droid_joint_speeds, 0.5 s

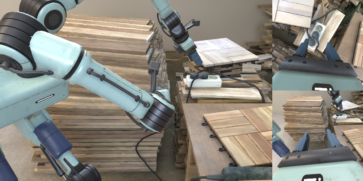R joints -25 73 7 60 39 74 49, 252 263 678, -67 66 -33, 67 73 10, 60. L joints 88 42 20 83 70 5 90, 92 773 575, 28 50 -82, 86 -50 -2, 60. Torso joints 146. Camera 740 -318 1112, -59 65 -49, 74 67 0

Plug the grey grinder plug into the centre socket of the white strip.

[0.00, 0.00, 0.00, 0.00, 0.00, 0.00, 0.00, 0.36, 0.02, 0.01, 0.03, 0.00, 0.00, -0.01, -0.02, 0.36, 0.000]
